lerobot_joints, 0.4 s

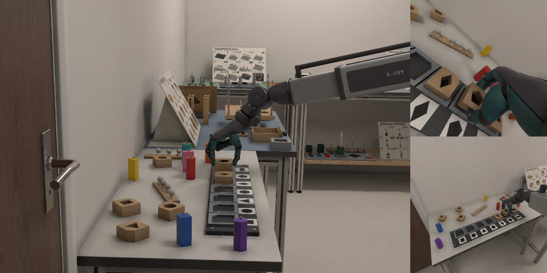R joints 26 75 119 15 -41 -26, 680 -263 61, 0 -1 -100, 99 -16 0, 49, tips 15 14 122, 24 78 123, 6 78 123, -8 29 64, -17 31 57. Torso joints 693. Base. Camera 933 1362 504, -12 -97 -22, -99 12 2
{"j1.pos": 26.4, "j2.pos": 75.3, "j3.pos": 119.1, "j4.pos": 14.9, "j5.pos": -40.5, "j6.pos": -25.6, "grip.pos": 52, "thumb_x.pos": 15.3, "thumb_y.pos": 14.1, "thumb_z.pos": 122.1, "index_x.pos": 23.7, "index_y.pos": 77.9, "index_z.pos": 122.9, "middle_x.pos": 6.3, "middle_y.pos": 78.0, "middle_z.pos": 123.0, "ring_x.pos": -7.7, "ring_y.pos": 29.1, "ring_z.pos": 64.2, "little_x.pos": -17.2, "little_y.pos": 31.5, "little_z.pos": 56.7, "t1.pos": 692.9, "forward.pos": 0.0, "left.pos": 0.0, "turn_left.pos": 0.0}

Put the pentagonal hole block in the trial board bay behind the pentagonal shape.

{"j1.pos": 27.2, "j2.pos": 74.9, "j3.pos": 123.0, "j4.pos": 18.3, "j5.pos": -41.4, "j6.pos": -27.7, "grip.pos": 37, "thumb_x.pos": 16.1, "thumb_y.pos": 32.7, "thumb_z.pos": 118.3, "index_x.pos": 22.7, "index_y.pos": 67.4, "index_z.pos": 122.0, "middle_x.pos": 6.0, "middle_y.pos": 67.9, "middle_z.pos": 120.8, "ring_x.pos": -7.9, "ring_y.pos": 29.3, "ring_z.pos": 63.2, "little_x.pos": -16.7, "little_y.pos": 31.5, "little_z.pos": 57.3, "t1.pos": 692.9, "forward.pos": 0.0, "left.pos": 0.0, "turn_left.pos": 0.0}
